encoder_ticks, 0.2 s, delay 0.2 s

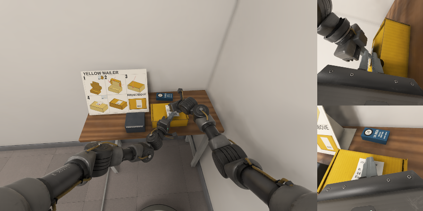R joints 36 2 -20 61 -24 -42 19, 741 -86 91, 67 34 -66, 45 -89 0, 0. L joints 43 0 -103 50 47 -14 -28, 647 -84 94, 86 -51 -3, -2 1 -100, 12. Torso joints 861. Base. Head 0 47. Camera 128 0 737, 68 0 -73, 0 -100 0
2458,2072,1826,2746,1773,1566,2261,0,2535,2047,875,2619,2582,1893,1727,12,861,0,0,2048,2048,2582

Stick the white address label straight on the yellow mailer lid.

2461,2071,1825,2735,1772,1566,2260,0,2533,2070,840,2706,2624,1839,1685,13,861,0,0,2048,2048,2582
